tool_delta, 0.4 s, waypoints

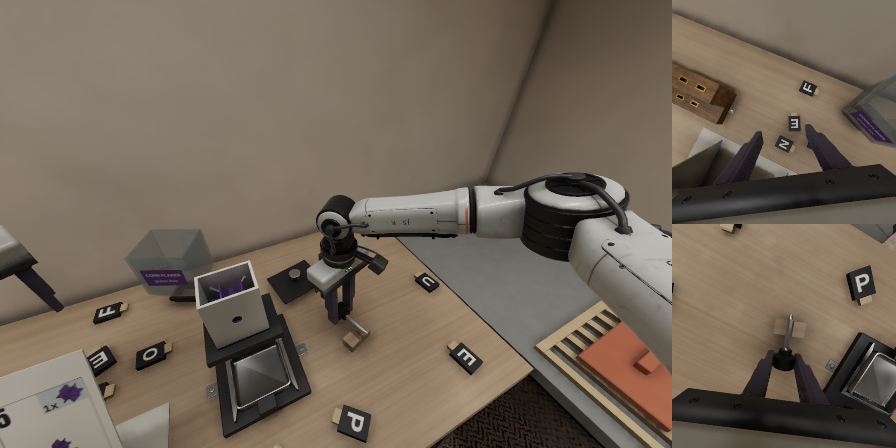R 10 513 358, 3 100 -2, -71 0 -71, 36. L -493 362 230, -25 95 15, 52 0 86, 78. Base. Camera 561, 0 59 80, 100 0 0

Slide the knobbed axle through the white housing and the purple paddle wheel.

R524475438506510446464 L500500500 B500500500
